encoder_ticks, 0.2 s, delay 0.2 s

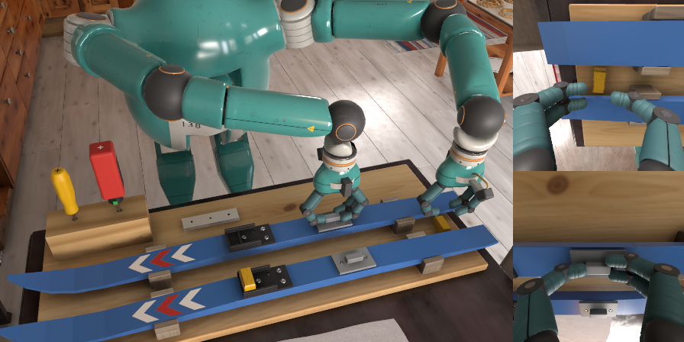R joints 125 7 -86 53 99 -82 -20, 505 177 62, 4 0 -100, -5 100 0, 24, tips 0 -23 128, 12 16 128, -12 20 129. L joints 101 85 -80 86 -81 81 -69, 549 406 64, -1 0 -100, -5 -100 0, 29, tips 0 24 130, 12 -22 131, -12 -23 131. Torso joints 381. Base. Camera 1081 -134 740, -73 20 -65, 26 96 -1
3470,2122,1072,2655,3170,1113,1819,24,0,-23,128,12,16,128,-12,20,129,3201,3012,1142,3024,1128,2964,1265,29,0,24,130,12,-22,131,-12,-23,131,381,0,0,2048

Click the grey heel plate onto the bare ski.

3453,2110,1064,2640,3162,1123,1812,10,0,-18,127,12,15,128,-12,13,127,3201,3009,1142,3018,1129,2966,1261,30,0,25,130,12,-23,131,-12,-22,131,380,0,0,2048
